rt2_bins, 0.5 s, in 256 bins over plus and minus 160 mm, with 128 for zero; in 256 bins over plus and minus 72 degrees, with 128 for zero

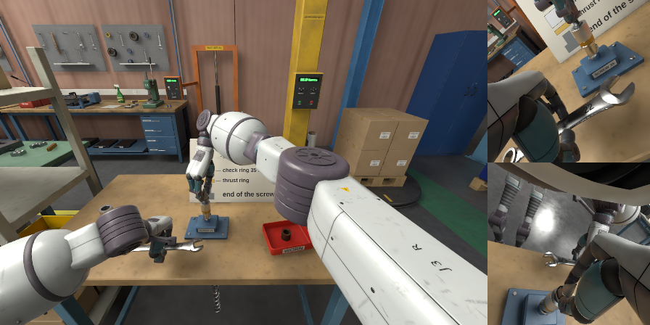R 745 236 171, 0 1 -100, -96 27 0, 6, tips 22 39 153, 24 76 154, 9 56 79. L 593 326 52, 1 6 -100, -98 -20 -2, 6, tips 25 -39 133, 26 -77 135, 9 -55 79. Base. Camera 215 13 592, 88 13 -47, 14 -99 0

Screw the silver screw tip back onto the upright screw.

0 128 129 127 128 128 128 255 128 128 128 128 128 128 128 128 128 128 128 128 128 128 128 255 128 128 128 128 128 128 128 128 128 128 128 128
